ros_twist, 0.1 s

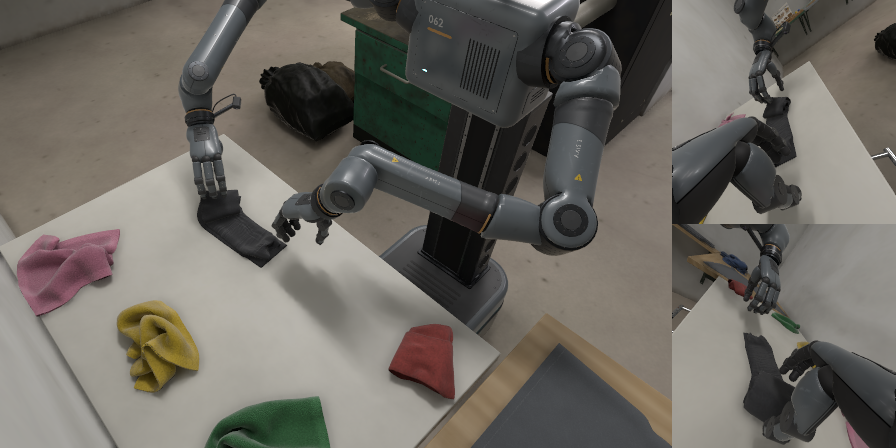R 550 -316 185, 15 24 -96, 53 80 28, 65, tips 17 6 123, 27 87 125, 6 88 124, -16 88 121. L 520 -48 202, 0 -1 -100, -28 96 -1, 43, tips 17 -17 124, 26 -76 125, 6 -77 125, -15 -77 121. Base. Camera 941 459 953, -48 -47 -74, -71 71 0

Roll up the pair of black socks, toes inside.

right_twist: {linear: {x: 0.002, y: -0.004, z: -0.064}, angular: {x: 0.09, y: -0.09, z: 0.00}}
right_gripper: {position: 0.059}
right_thumb: {thumb_x: 0.000, thumb_y: 0.000, thumb_z: 0.000}
right_index: {index_x: 0.000, index_y: 0.000, index_z: 0.000}
right_middle: {middle_x: 0.000, middle_y: 0.000, middle_z: 0.000}
right_ring: {ring_x: 0.000, ring_y: 0.000, ring_z: 0.000}
left_twist: {linear: {x: 0.000, y: 0.000, z: 0.000}, angular: {x: 0.00, y: 0.00, z: 0.00}}
left_gripper: {position: 0.043}
left_thumb: {thumb_x: 0.000, thumb_y: 0.000, thumb_z: 0.000}
left_index: {index_x: 0.000, index_y: 0.000, index_z: 0.000}
left_middle: {middle_x: 0.000, middle_y: 0.000, middle_z: 0.000}
left_ring: {ring_x: 0.000, ring_y: 0.000, ring_z: 0.000}
cmd_vel: {linear: {x: 0.000, y: 0.000}, angular: {z: 0.00}}
